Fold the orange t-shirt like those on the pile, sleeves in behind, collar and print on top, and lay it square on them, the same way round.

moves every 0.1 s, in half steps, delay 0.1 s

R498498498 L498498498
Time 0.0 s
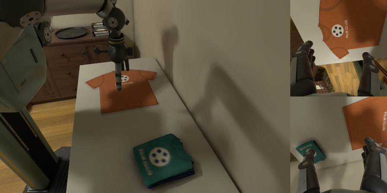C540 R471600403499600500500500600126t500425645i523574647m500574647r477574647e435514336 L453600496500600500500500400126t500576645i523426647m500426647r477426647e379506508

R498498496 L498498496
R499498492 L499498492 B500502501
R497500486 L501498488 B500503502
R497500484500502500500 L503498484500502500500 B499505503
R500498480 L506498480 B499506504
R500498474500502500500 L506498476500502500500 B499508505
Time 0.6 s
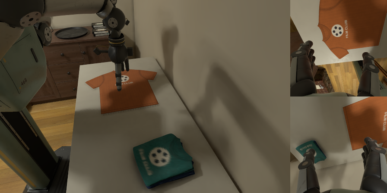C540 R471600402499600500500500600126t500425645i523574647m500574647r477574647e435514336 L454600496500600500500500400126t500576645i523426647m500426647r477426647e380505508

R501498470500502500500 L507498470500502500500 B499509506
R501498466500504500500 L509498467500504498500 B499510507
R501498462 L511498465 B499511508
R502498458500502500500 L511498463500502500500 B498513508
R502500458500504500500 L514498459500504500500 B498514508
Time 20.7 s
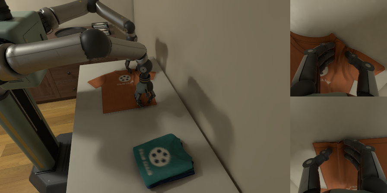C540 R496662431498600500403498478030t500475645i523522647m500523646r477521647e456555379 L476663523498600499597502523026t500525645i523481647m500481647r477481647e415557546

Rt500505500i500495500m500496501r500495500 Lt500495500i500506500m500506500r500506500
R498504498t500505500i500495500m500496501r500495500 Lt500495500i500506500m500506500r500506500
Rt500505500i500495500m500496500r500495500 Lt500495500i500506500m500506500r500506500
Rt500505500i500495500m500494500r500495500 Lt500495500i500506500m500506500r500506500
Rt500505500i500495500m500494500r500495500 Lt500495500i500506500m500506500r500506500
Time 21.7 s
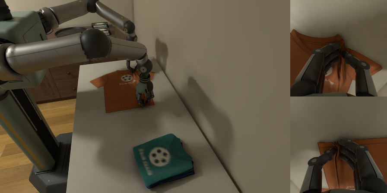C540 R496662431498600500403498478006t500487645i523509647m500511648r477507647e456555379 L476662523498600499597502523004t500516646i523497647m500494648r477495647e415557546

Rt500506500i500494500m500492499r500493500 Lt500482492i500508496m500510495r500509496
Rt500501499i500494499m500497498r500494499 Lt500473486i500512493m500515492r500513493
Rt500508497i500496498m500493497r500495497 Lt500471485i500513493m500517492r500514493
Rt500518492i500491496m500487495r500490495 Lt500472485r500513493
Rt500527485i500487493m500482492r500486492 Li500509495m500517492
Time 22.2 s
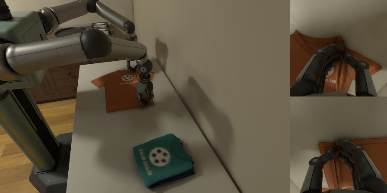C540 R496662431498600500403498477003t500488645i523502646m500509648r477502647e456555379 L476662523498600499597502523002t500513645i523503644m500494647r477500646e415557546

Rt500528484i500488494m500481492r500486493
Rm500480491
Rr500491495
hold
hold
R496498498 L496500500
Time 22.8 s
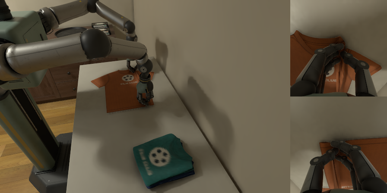C540 R496662431498600500403498477001t500491645i523490640m500510648r477495644e456555379 L476662523498600499597502522002t500513645i523504644m500493648r477500646e415557546

R496492498 L496492500
R496484496 L494484499t500476486
R494476496 L492476499m500521490
R490470495 L490470497t500480488i500501500
R486468495 L486468497
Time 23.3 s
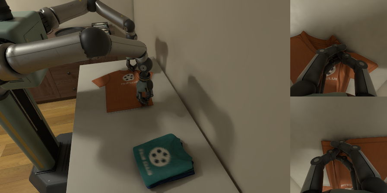C540 R496659431497600500403497477001t500493644i523489640m500512649r477495644e456553378 L475660523498600499597502522000t500506642i523510640m500490649r477501645e414555547

R484466495 L484466497
R484464495 L484464497
R483466493 L482464494
R483466493 L480466496
R480466494 L478466496
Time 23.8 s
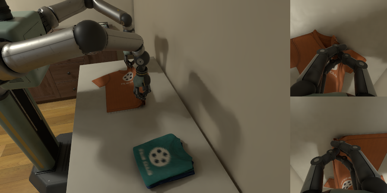C540 R492650430498600499403498477001t500493644i523489640m500512649r477495644e454546374 L472651522498600499597502523000t500505642i523511640m500490649r477503644e410550549

R478466494 L478466496
R479470492 L478470494e490482503
R480474494 L482474494r500508496
R488484495 L488484497
hold
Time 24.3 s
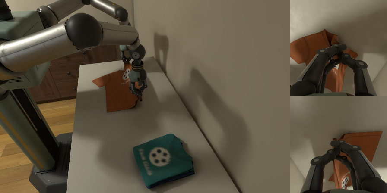C540 R487642429498600499403498477001t500493644i523489640m500512649r477495644e453541369 L467643521498600499597502523000t500505642i523511640m500489649r477504644e405546552

Lm500523489
hold
hold
hold
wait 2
R498498498
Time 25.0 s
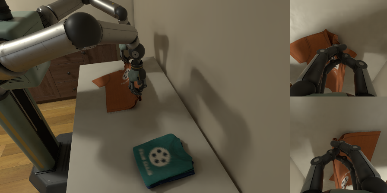C540 R486642429497600499403497477001t500493644i523489640m500512649r477495644e453541369 L466642521498600499597502523000t500505641i523511640m500489649r477504644e405546552

R494492498 L494492498
R488484495 L488482497
R480474494e493482491 L480474496
R474468494e491478489 L474468494
R471466491e489478485 L470464493
R471466491 L470464493e482474502
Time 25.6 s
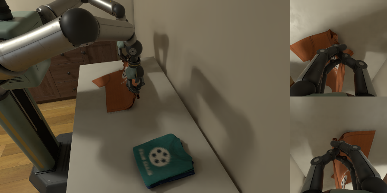C540 R483637428498600499403498477001t500493644i523489640m500512649r477495644e451537367 L463637520498600499597502523000t500505641i523511640m500489649r477504644e402543554

R471464491 L470464493e482464498
R471464491 L471464491e482472500
R471466491 L470466493502500500500e482478502
R471466491 L468466493e480476502
R471466491 L470466493e480470498
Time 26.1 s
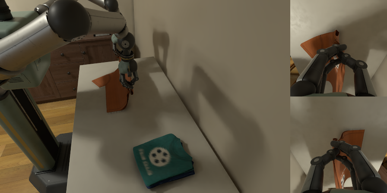C540 R475628426498600499403498477001t500493644i523489640m500512649r477495644e448531362 L455628518498600499597502522000t500505641i523511640m500489649r477504644e395536555

R473468492 L472468494e482476498
R476472494 L476472494e486484501
R480476494 L480476496
R486480495500500500500 L486480497
R490486495 L488486497
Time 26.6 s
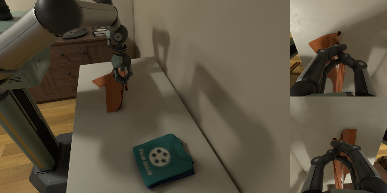C540 R469620425498600499403498477001t500493644i523489640m500512649r477495644e445526358 L449620517498600500597502522000t500505641i523511640m500489649r477504644e390531556

R492492495
hold
hold
R500500498
hold
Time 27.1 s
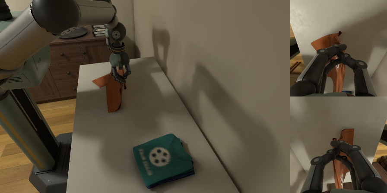C540 R467618424498600499403498477001t500493644i523489640m500512649r477495644e444525357 L447619516498600499597502522000t500505641i523511640m500489649r477504644e389530556

hold
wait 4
R498506498 L498506500
R498514498 L498514500
R500520498 L500518498
R502520498 L502516498
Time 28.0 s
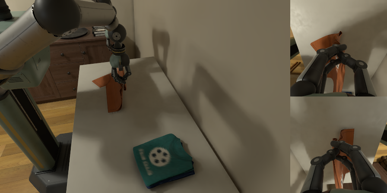C540 R467620425498600499403498477001t500493644i523489640m500512649r477495644e445526357 L447621517498600500597502522000t500505641i523511640m500489649r477504644e389531557

R508518499 L506516501
R512516499 L512516503
R516516501 L516516503
R520518502 L520518504
R522518502 L522516504
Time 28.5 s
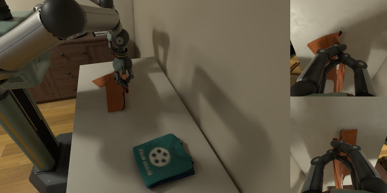C540 R471625425498600499403498477001t500493644i523489640m500512649r477495644e447529359 L450625517498600500597502522000t500505641i523511640m500489649r477504644e392533556

R522516504 L522516504
R522516504 L522516504
R522518502 L522516504
R522520502 L522518504
R522520502 L522520504
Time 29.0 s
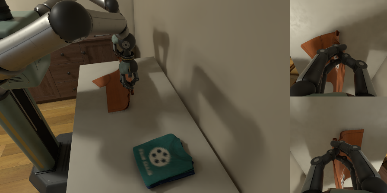C540 R477630427497600499403497477001t500493644i523489640m500512649r477495644e449532362 L457630519498600500597502523000t500505641i523511640m500489649r477504644e397535554

R522522502 L522522504
R520526502 L522524504
R520526504 L520524504
R522526502 L520524504e521508486
R522526502 L520526504
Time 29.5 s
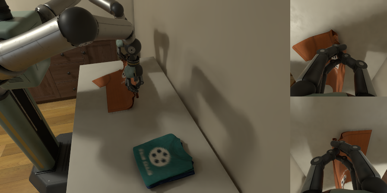C540 R483637428497600499403497477001t500493644i523489640m500512649r477495644e451537366 L463637520498600500597502522000t500505641i523511640m500489649r477504644e402538552

R520524502 L522526504
R520524502 L522524504
R522526502 L522524504e523528492
R522526502 L522524504e520534496
R520524504 L520526504
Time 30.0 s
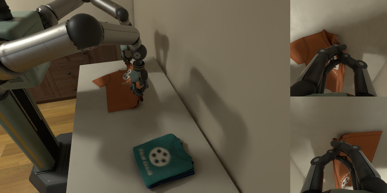C540 R489644429497600499403497477001t500493644i523489640m500512649r477495644e453542371 L469644521498600500597502522000t500505641i523511640m500489649r477504644e407542549

R520524504 L520524504
R520524502 L520522504
R520522502 L522520504
R522520502 L520520504
R522520502 L520518504
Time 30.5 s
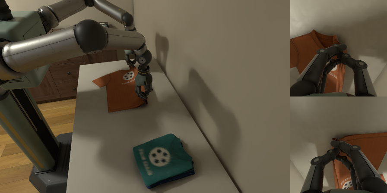C540 R495650431497600500403497477001t500493644i523489640m500512649r477495644e454547376 L475651523498600500597502522000t500505641i523511640m500489649r477504644e412548546

R520518502 L520518504
R520518502 L522516504
R520516502 L520516504500500500500e519528486
R520514502 L520514504e517530487
R518512502 L520512504
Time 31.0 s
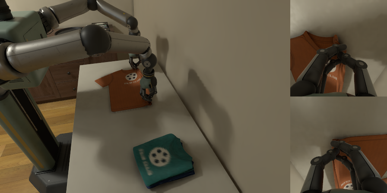C540 R502656432498600500403498477001t500493644i523489640m500512649r477495644e455552381 L481656524497600500597503522000t500505641i523511640m500489649r477504644e417553543

R518510502 L518510502
R518510502 L518510502
R516510501e500526526 L518508504
R516508501e500528524 L516508503
R516506501e500526522 L514506503
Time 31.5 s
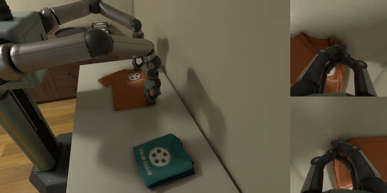C540 R507659434498600500403498477001t500493644i523489640m500512649r477495644e455557387 L487659525497600500597503522000t500505641i523511640m500489649r477504644e421557539

R514504501e498522524 L514504503
Re499516516
hold
hold
hold
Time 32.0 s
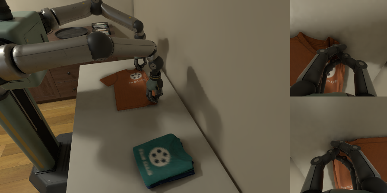C540 R510660434498600500403498477001t500493644i523489640m500512649r477495644e455561390 L489660526498600500597502522000t500505641i523511640m500489649r477504644e423558536

R498500498
Rt500520488i500504501m500481492r500496497 Lt500486492i500497501m500519491r500504497
Rt500503496i500518505m500496496r500511501 Lt500502499i500483505m500504496r500488502
R498498496t500482500i500529506m500513498r500525503 Lt500520503i500471506m500487498r500474503
Rt500475501i500531505m500518498r500530502 Lt500527504i500468505m500485498r500470503
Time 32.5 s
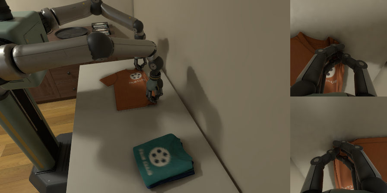C540 R510660434498600500403498477002t500493643i523499643m500513648r477501644e455561390 L489660526498600500597502522000t500506641i523502643m500489649r477499644e423558536

Rt500472501m500519499r500525501 L498498498t500527503m500482498r500476501
Rt500484501i500516501m500511500r500516500 Lt500515501i500483501m500488499r500485500
Rt500493500m500504500r500507500 Lr500493500
Rt500499500
Lr500499500
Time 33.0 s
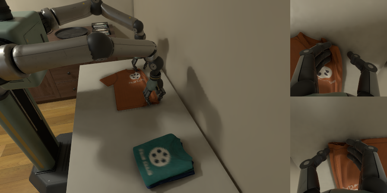C540 R510660434498600500403498477046t500467645i523529647m500531646r477530646e455561390 L489661526498600500597502522045t500532645i523471647m500470646r477470647e423558536

hold
R496498498
hold
R498496498
L498496498
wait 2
R498498498 L500496500
